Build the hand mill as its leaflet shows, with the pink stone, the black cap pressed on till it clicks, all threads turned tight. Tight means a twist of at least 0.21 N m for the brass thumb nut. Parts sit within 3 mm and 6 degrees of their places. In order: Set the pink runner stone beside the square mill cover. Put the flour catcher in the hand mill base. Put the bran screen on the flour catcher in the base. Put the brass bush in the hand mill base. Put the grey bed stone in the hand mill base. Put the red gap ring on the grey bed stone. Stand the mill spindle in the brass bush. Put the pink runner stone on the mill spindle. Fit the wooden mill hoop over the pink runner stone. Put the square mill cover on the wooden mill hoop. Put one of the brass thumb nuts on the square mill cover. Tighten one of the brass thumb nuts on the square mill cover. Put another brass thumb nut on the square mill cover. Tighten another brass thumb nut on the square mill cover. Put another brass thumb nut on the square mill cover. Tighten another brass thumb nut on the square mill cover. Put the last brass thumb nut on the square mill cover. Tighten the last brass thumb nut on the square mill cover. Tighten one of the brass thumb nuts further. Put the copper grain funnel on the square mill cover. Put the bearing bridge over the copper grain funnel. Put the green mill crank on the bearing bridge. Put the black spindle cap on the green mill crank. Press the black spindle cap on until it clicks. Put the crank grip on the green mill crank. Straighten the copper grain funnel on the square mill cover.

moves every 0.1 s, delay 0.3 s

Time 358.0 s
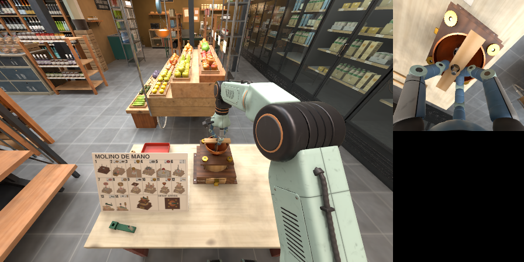C541 R529621371499599485495515599015t500473647i505507641m493507641e546540297 E500541

R500503500
R500505500
R500504500
R500502500
hold
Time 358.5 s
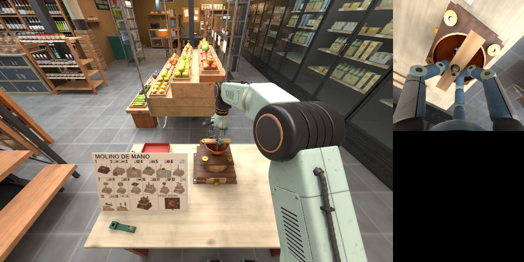C541 R529622371499599485495514599015t500473647i505508641m493507641e546540297 E500541

hold
R499502500
R499505500
R499506500i493476488
R500505500
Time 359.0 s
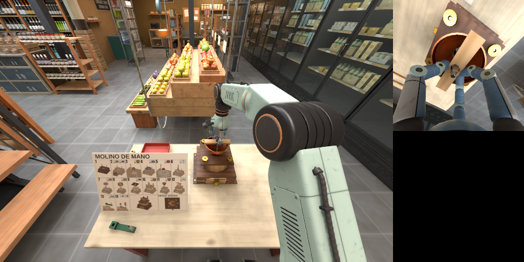C541 R529623371499599485495515599015t500473647i505508641m493507641e546540297 E500541

R500503500
hold
hold
Rt500522489i501492497m499494498
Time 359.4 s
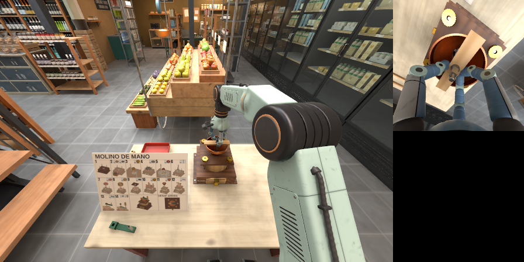C541 R529625371499599485495515599015t500473646i505508641m493507641e546541297 E500541

Rt500484499i509505499m491505499
Rt500481499
Rt500480499i509504498m491504498
Rt500492501i513506502m488506502
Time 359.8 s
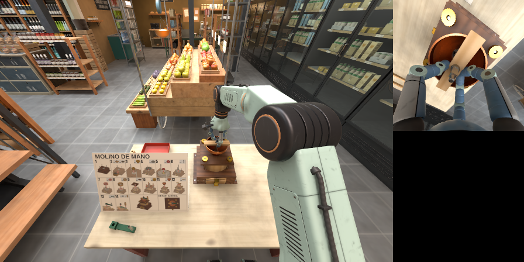C541 R529625371499599485495514599016t500473646i505509641m493509641e546541297 E500541

Rt500505501i508502504m493502504
Rt500509501i504499504m498499504
Rt500508501i499497504m502497504
Rt500505500i499498503m502498503
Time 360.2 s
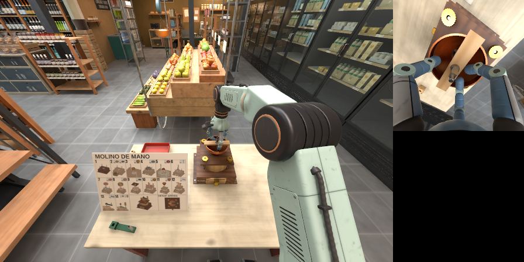C541 R529625371499599485495514599045t500454646i518514641m481514641e546541297 E500541

hold
Rt500501500i500499501m500499501
hold
R500498500
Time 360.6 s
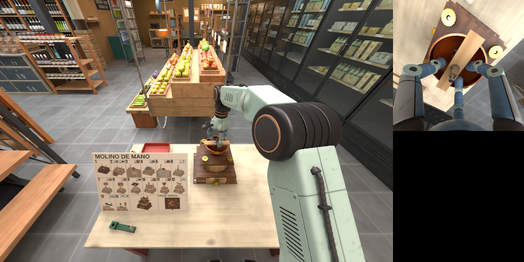C541 R529625371499599485495514599039t500464647i520512646m480512646e546541297 E500541

R500488500
R500476500
R500466500
R500462500
R500466500
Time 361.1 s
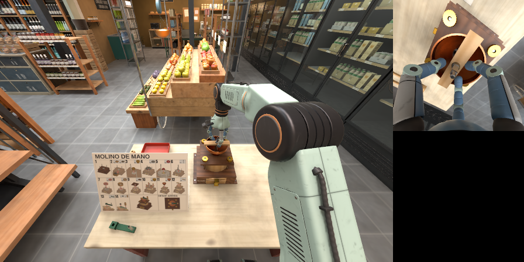C541 R529621371499599486495514599038t500464647i520511646m480511646e546540297 E500541

R500476500
R500488500
R500496500
hold
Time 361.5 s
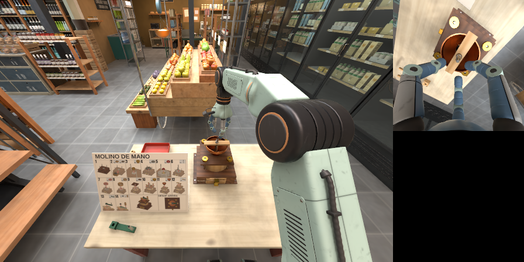C541 R529607371499599486495514599038t500464647i520511646m480511646e546538295 E500541

hold
B499500500
B492505500
B479513500
B467521500
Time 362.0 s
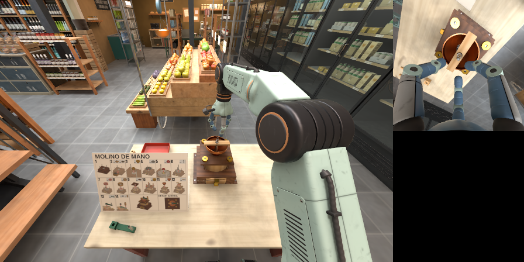C541 R529605371499599485495514599038t500464647i520511646m480511646e546538295 E500541

B460525500
B459525500
B467520500
B479513500
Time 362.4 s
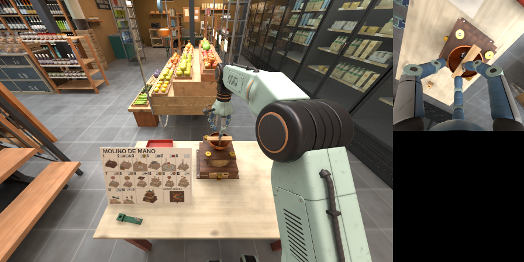C541 R529605371499599485495515599038t500464647i520511646m480511646e547538297 E500541

hold
hold
hold
hold
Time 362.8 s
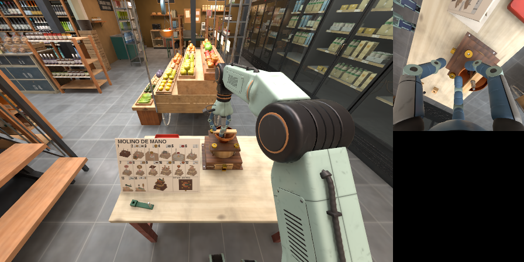C541 R529604372499599486495514599038t500464647i520511646m480511646e547538296 E500541

hold
hold
hold
hold
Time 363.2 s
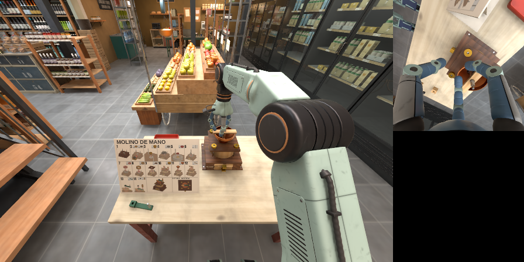C541 R529605371499599485495514599038t500464647i520511646m480511646e546538295 E500541

hold
R489499494500503500500t500503500i509505500m491505500
R476498487501507499500
R463497480501512498500
R456497475501516498500m497502500
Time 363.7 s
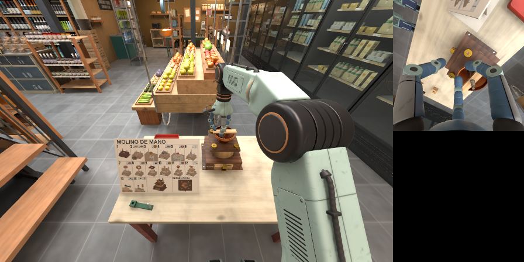C541 R529605371499599485495514599038t500464647i520511646m480511646e546538295 E500541

R453499473501520498500
R452500473501522497500
R452499473502524497500
R452500474502526498500
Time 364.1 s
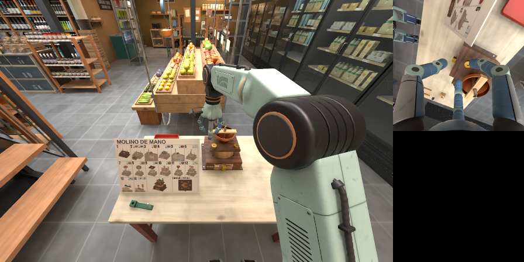C541 R515604363500599487512513598049t500467647i528516646m472516646e542533288 E500541

R453505474502527498500
R453511474501528498500
R455518475502527499500
R458525476502526499500
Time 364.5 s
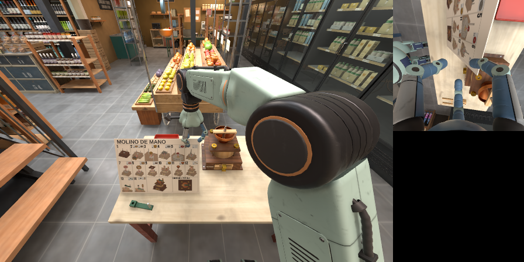C541 R494603351500600490547509588050t500467647i528516646m472516646e535529281 E500541

R459530477501525499500
R461532479501523499500
R463534480502522499500
R463535480502521500500
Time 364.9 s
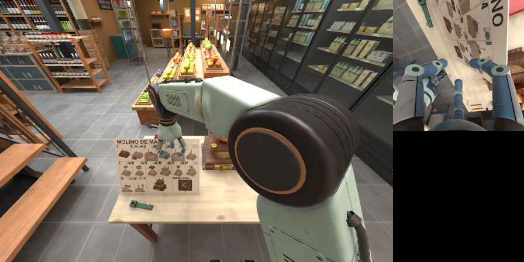C541 R474611339500600493578504562050t500467647i528516646m472516646e528529278 E500541

R463536479502521500500
R463536479502520500500
R463536480502518500500
R463536480501517500500
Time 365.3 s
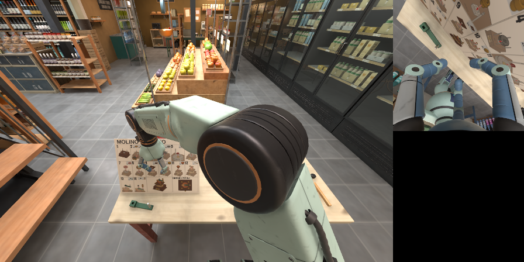C541 R458626330500600496594501533050t500467647i528516646m472516646e518534278 E500541

R464537480501515501500
R466537481501513501500
R469538483501511501500
R473538485501509500500
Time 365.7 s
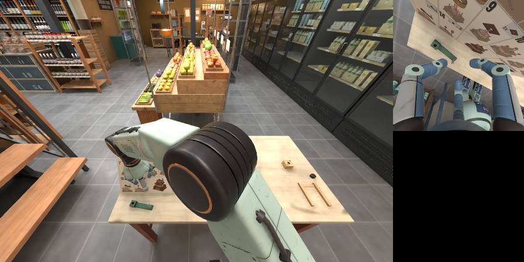C541 R441642321501600498600499505050t500467647i528516646m472516646e506542278 E500541

R482532490501506500500
R490524494
R496513498500501501500
hold
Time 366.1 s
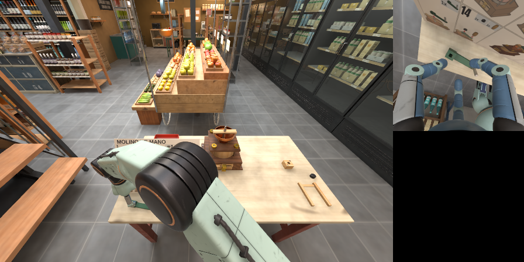C541 R428659313501600499599499488050t500467647i528516646m472516646e495553278 E500541

R500500500
hold
hold
hold
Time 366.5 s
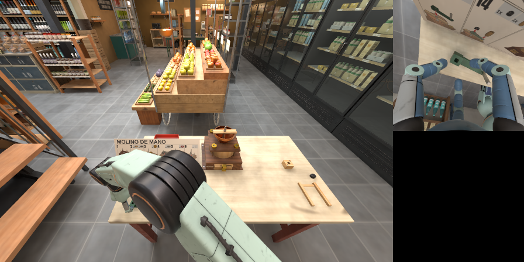C541 R425665311501600499599499485050t500467647i528516646m472516646e492557278 E500541

hold
R501507500
R501516500
R501521501
R501521501
R500517500
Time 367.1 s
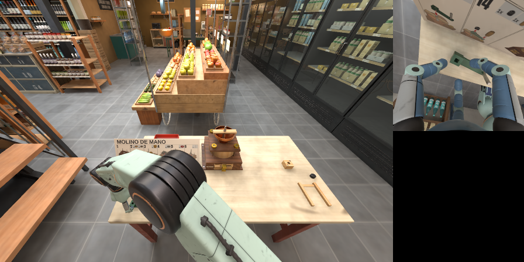C541 R425666311500600499599500485050t500467647i528516646m472516646e491557278 E500541

R500512499
R500506500
hold
hold
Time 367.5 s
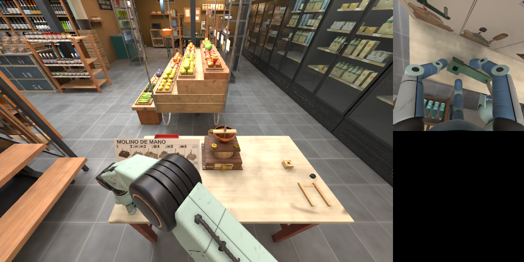C541 R426675311500600499599499485050t500467647i528516646m472516646e489562279 E500541

R500500500
Rt500508500i491495500m509495500
Ri490494501m510494501
Ri489494501m511494501
Rt500504500i492495500m508495500
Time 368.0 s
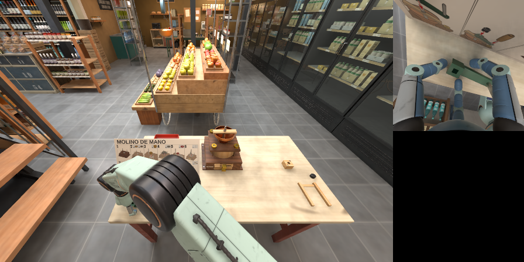C541 R426676311500600499599500485049t500467647i528516646m472516646e489563280 E500541

Ri494497499m505497499
Ri491495497m506497498
Rt500503499i488493496m509496497
Rt500504498i486491494m511494495
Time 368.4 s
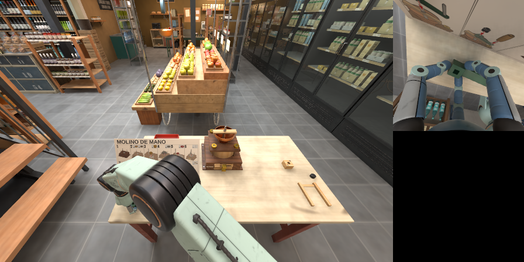C541 R426676311500600499599500485029t500475647i519511648m482510648e489563280 E500541

Rt500505497i484491492m514494494
Rt500507496i483490490m516493492
Rt500509496i483492491m517493492
hold
R500500500
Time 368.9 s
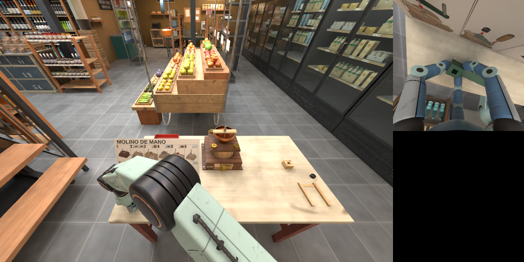C541 R426676311500600499599500485027t500473647i517509648m483509647e489563280 E500541

R500498500
R501488500
R502475501t500505500i498501499m503500499
R508462505t500507500i497501498m505500498
R514455509500499500500t500509500i495501497m507500497
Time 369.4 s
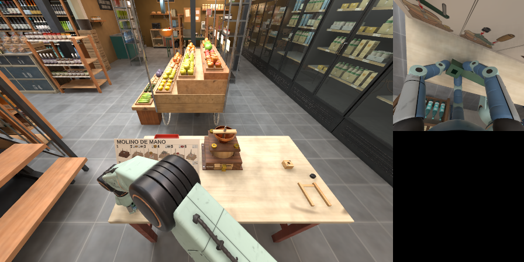C541 R426676311500600499599500485027t500473647i516508647m483508647e489563280 E500541

R521454514t500510499i492498496m509498496
R527457518t500509498i490495495m511494495
R531461520500499499500t500507496i487491494m512490494
R534463522
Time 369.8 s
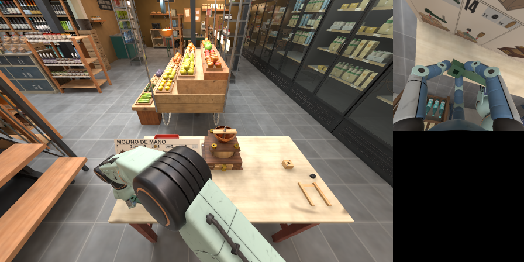C541 R429661314500600500599500486028t500475648i518512647m483512648e495553278 E500541

R535465522500499499500
R534465522500499500500
R534465522500498500500t500500499i498497500m503497499
R534465522t500501499i496495499m504496498
